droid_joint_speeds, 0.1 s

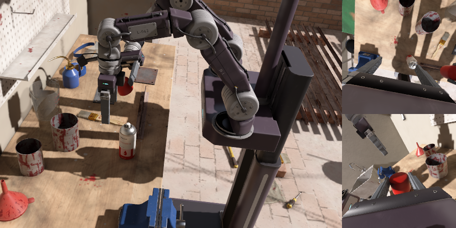R joints 6 45 99 75 73 -121, 477 9 1132, 7 92 -38, 91 -21 -35, 61. L joints 8 29 75 0 76 -8, 480 244 1179, 0 0 -100, 0 -100 0, 110. Torso joints 771. Camera 304 1121 1846, -2 -80 -60, -99 -6 11

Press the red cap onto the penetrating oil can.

[-0.32, 0.37, -0.25, 0.07, 0.45, -0.93, 0.47, 0.00, 0.00, 0.01, 0.00, 0.00, 0.00, 0.00, 0.000]
